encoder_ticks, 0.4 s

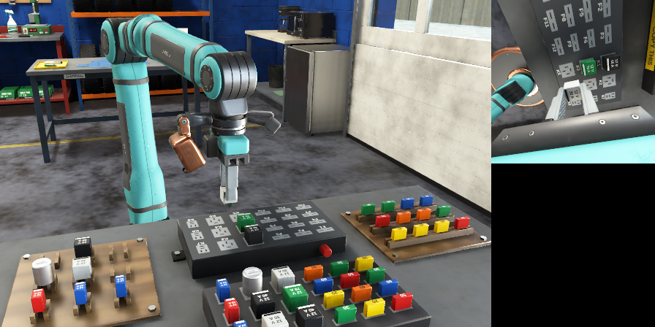R joints -19 -13 109 -1 83 105, 502 154 100, 0 -1 -100, 100 7 0, 27. Camera 1283 2 460, -91 22 -36, 23 97 0
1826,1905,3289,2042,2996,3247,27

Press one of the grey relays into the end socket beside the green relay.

1794,1906,3326,2047,2959,3278,0
